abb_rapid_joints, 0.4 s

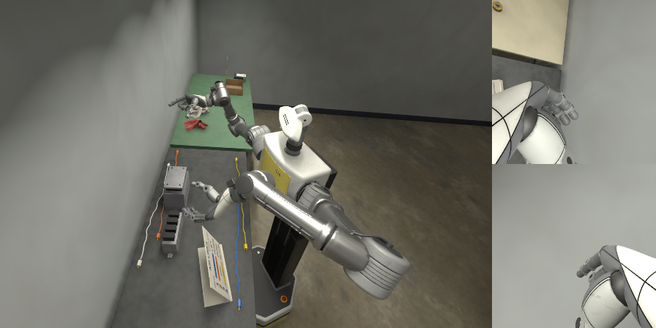R joints -12 60 73 133 -111 81 -85, 403 -496 1470, 86 40 -31, 43 -90 4, 74, tips 9 -10 133, 17 112 134, 7 47 80, -11 44 72. L joints 122 86 -88 127 -89 52 2, 519 112 1506, 57 -81 -15, -39 -43 81, 68, tips 12 -8 134, 25 -92 135, 6 -93 135, -11 -93 131. Torso joints 915. Base. Camera 642 624 2108, -39 -65 -65, -90 43 10
T_ROB_R: MoveAbsJ [-12.4,59.7,72.5,133.3,-111.2,81.2,-84.6], vmax, fine, tool0;
T_ROB_R: g_MoveTo 73.5;
T_ROB_R: Set_thumb [8.7,-10.1,133.0];
T_ROB_R: Set_index [16.7,112.3,133.9];
T_ROB_R: Set_middle [6.6,47.0,80.4];
T_ROB_R: Set_ring [-10.8,43.8,71.5];
T_ROB_L: MoveAbsJ [122.3,86.4,-88.1,127.4,-88.8,51.6,2.3], vmax, fine, tool0;
T_ROB_L: g_MoveTo 67.8;
T_ROB_L: Set_thumb [11.7,-8.4,133.7];
T_ROB_L: Set_index [24.8,-92.1,135.3];
T_ROB_L: Set_middle [6.5,-92.6,135.3];
T_ROB_L: Set_ring [-11.3,-93.0,131.3];
Set_torso [914.7];
Set_base [0.0,0.0,0.0];

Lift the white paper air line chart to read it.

T_ROB_R: MoveAbsJ [-12.5,59.7,72.6,133.3,-111.2,81.2,-84.6], vmax, fine, tool0;
T_ROB_R: g_MoveTo 73.7;
T_ROB_R: Set_thumb [8.8,-9.9,133.1];
T_ROB_R: Set_middle [6.3,46.7,80.9];
T_ROB_R: Set_ring [-10.8,43.8,71.4];
T_ROB_L: MoveAbsJ [104.5,86.7,-91.2,122.5,-69.7,28.8,-0.5], vmax, fine, tool0;
T_ROB_L: g_MoveTo 46.7;
T_ROB_L: Set_thumb [12.9,-18.5,133.7];
T_ROB_L: Set_index [24.7,-80.8,135.2];
T_ROB_L: Set_middle [6.5,-80.5,135.4];
T_ROB_L: Set_ring [-11.3,-80.8,131.3];
Set_base [-0.1,0.0,0.0];
